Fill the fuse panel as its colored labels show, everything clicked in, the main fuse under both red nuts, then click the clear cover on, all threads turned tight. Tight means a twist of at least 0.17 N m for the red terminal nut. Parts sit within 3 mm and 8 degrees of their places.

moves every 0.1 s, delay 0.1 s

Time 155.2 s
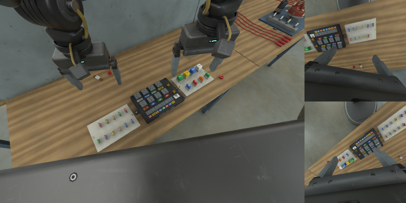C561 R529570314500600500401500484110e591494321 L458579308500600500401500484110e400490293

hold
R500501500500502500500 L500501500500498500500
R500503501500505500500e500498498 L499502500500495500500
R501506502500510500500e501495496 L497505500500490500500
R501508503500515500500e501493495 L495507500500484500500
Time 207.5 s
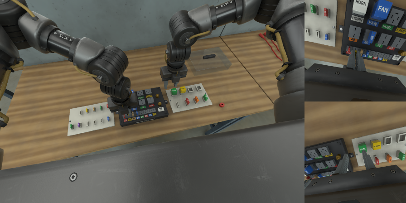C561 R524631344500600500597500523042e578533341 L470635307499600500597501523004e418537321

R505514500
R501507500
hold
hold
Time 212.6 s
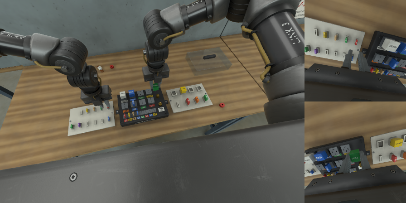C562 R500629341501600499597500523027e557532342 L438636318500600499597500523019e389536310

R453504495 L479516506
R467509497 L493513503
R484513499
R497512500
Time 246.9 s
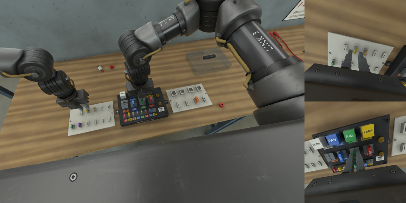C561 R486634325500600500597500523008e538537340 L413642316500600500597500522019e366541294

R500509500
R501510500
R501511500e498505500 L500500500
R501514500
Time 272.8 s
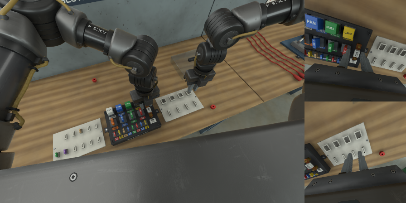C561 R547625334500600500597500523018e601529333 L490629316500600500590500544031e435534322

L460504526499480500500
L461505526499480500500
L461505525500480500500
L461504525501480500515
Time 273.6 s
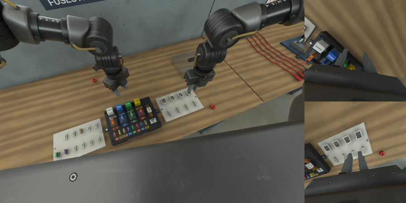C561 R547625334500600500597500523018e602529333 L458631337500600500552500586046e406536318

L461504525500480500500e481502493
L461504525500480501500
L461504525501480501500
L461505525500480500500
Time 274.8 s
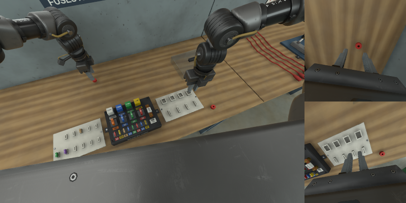C561 R547625334500600500597500523018e602529333 L411638367501600500471501596046e393545313

L500509501
hold
hold
hold
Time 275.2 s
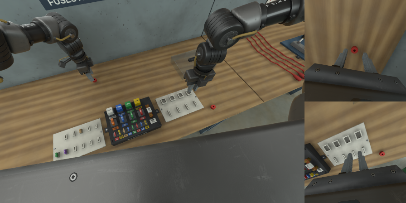C561 R547625334500600500597500523018e602529333 L409642368500600500468500595046e394548314

hold
L501509499
L502516498
L501517498
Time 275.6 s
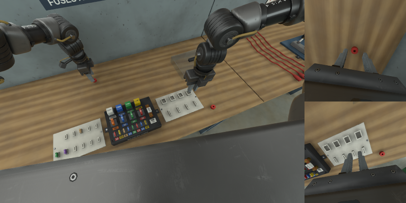C561 R547625334500600500597500523018e602529333 L409644368500600500468500595046e394549314

L500511500
L500507500
L501504500
L500502500
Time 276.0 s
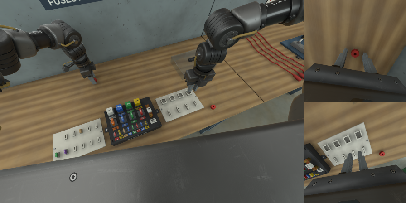C561 R547625334500600500597500523018e602529333 L410648368500600500468500595046e395553314

hold
hold
L500499500500500500460
L500499500500500500460
L500500500500500500460
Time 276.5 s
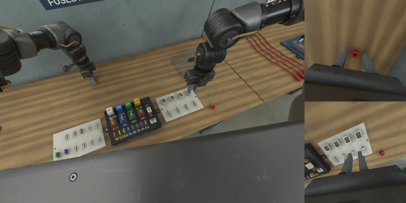C561 R547625334500600500597500523018e602529333 L409649368500600500468500595046e395553314

L500500499500500500463
hold
L500500500
hold
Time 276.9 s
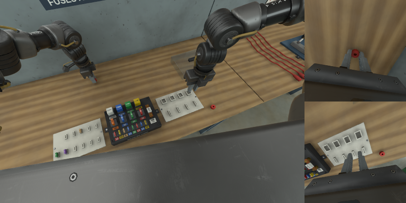C561 R547625334500600500597500523018e602529333 L409649368500600500468500595023e395553314

hold
hold
L501492499
L504484497500499500500
L514476490500498500500e493480496
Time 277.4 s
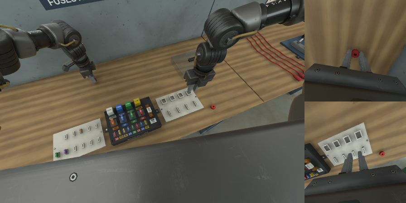C561 R547625334500600500597500523018e602529333 L410647368500600500468500595023e395552314

L527474481500497500500e490479496
L538478473500496500500e492483496
L543486470500495500500
L545491468499494499500e504490501
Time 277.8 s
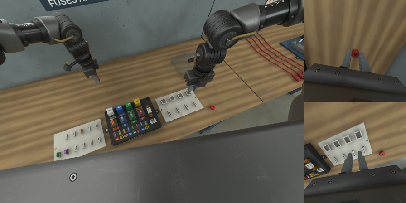C561 R547626334500600500597500523018e602530334 L422638360500600501463499593023e391546313

L546490468499494499500e511488504
L546490468499495500500e515489506
L547490468500495500500e517491507
L546491468500494499500e523488508
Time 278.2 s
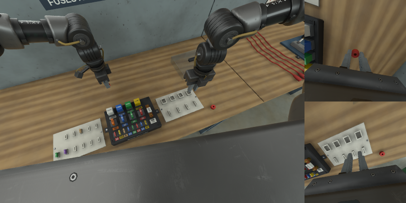C561 R547625334500600500597500523018e602529333 L440634347499600500456499590023e395541314

L546491468499494499500e527488509
L545490468499494500500e529490509
L545490468499495500500e532494509
L545490468500495500500e537487508
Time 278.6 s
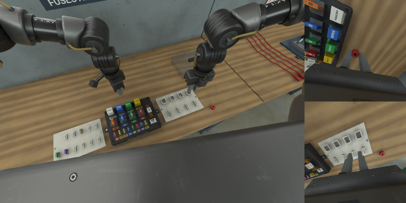C561 R547625334500600500597500523018e602529333 L459630333500600500448499586023e405536317

L546490469500495500500e541484507
L545491468499494500500e543487505
L545491468499494499500
L545491469500494499500
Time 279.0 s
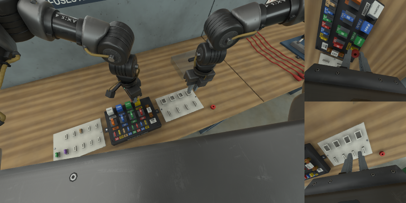C561 R547625334500600500597500523018e602529333 L478626320500600500442500581023e421531320

L544495469500495500500
L537508474500496500500
L527521481500497500500
L514524490
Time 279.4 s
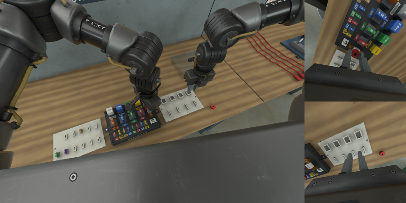C561 R547625334500600500597500523018e601529333 L495627309500600500437499577023e439531321

L504518497
L500510500
L499503500
hold
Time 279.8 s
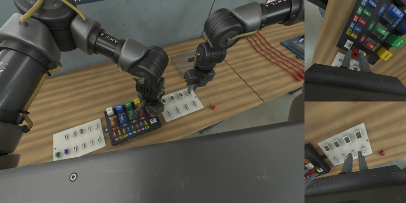C561 R547625334500600500597500523018e602529333 L498633307500600500436500577023e445538321

hold
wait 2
L500500500
hold
hold
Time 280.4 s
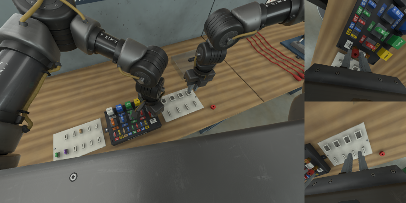C561 R547625334500600500597500523018e602529333 L497633307500600500436500577023e445538322

L500501499
L500502499
L500503499
L500503499
L500503499
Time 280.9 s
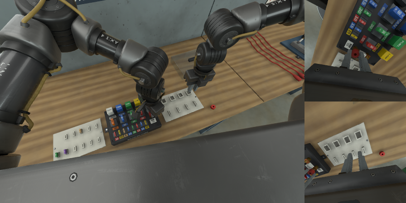C561 R547625334500600500597500523018e602529333 L497634307500600500436500577023e445539322

L500503500500503500500
L500502500500522500500
L500501500500542500500e503492499
L500501500500553500500
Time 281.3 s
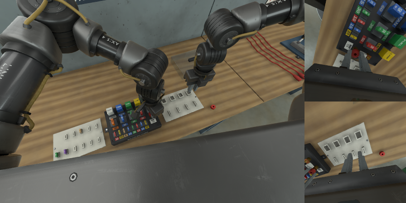C561 R547625334500600500597500523018e602529333 L497635307500600500445500584023e445539322

L500501500500556500500
L500501500500556500500e504491498
L500501500500556500500
L500501500500556500500
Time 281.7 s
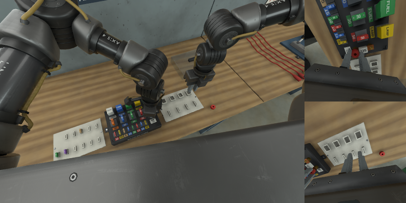C561 R547625334500600500597500523018e602530333 L497635307500600500519500598023e446536321

L500501500500556500500e504490498
L500501499500556500500
L500501499500557500500
L500501499500556500500e506491497
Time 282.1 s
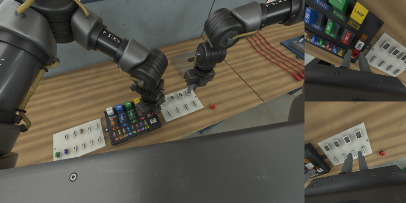C561 R547625334500600500597500523018e602529333 L497635307500600500584500555023e448531320

L500501499500556500500
L500501499500556500500
L500501499500556500500e503499499
L499501499500556500500e501502500
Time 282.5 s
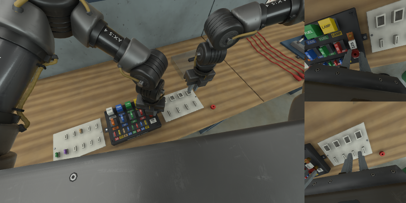C561 R547625334500600500597500523018e602529333 L497635307500600500598500478023e450528319

L499501499500556500500
L499501499500556500500
L499500499500556500500e500502500
L499500500500557500500
